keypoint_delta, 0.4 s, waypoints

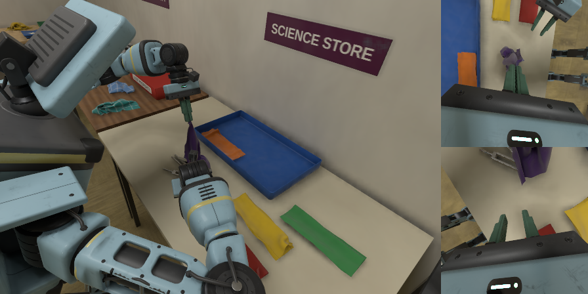R -86 624 550, -14 86 49, 96 0 28, 32. L -100 448 733, 20 92 -34, -87 0 -50, 2. Base. Camera 714, 1 62 79, 100 -2 0

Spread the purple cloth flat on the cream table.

R500500501 L499484498507498498499498494 B499500500
